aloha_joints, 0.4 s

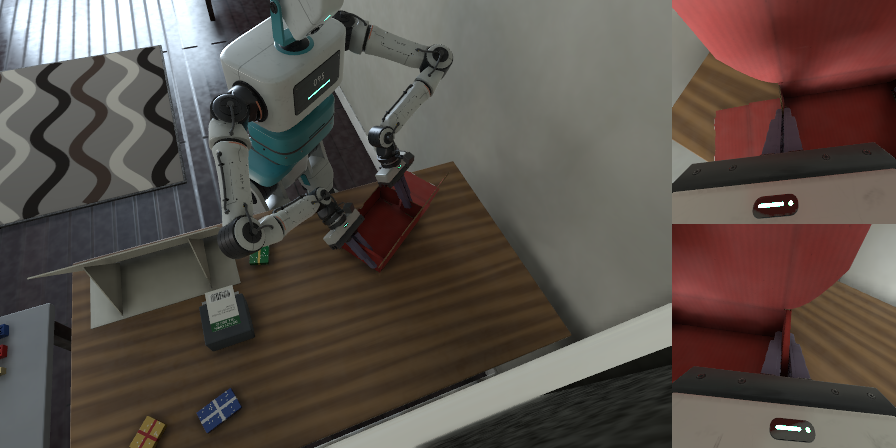R joints 70 45 -118 123 -7 -77 112, 493 -188 34, 84 -2 -55, -2 -100 0, 9. L joints 83 23 -108 115 41 -79 102, 473 53 56, 55 -1 -84, -3 -100 -1, 2. Torso joints 355. Base. Camera 653 -671 1042, -28 44 -85, 81 58 3
[1.452, 0.393, -1.890, 2.000, 0.722, -1.378, 1.773, 0.01, 1.229, 0.792, -2.068, 2.146, -0.117, -1.352, 1.953, 0.07, 0.355, 0.000, 0.000, 0.000]

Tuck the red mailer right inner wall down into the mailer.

[1.446, 0.382, -1.901, 1.984, 0.730, -1.379, 1.763, 0.00, 1.167, 0.751, -2.122, 2.071, -0.288, -1.384, 2.051, 0.19, 0.353, 0.000, 0.000, 0.000]
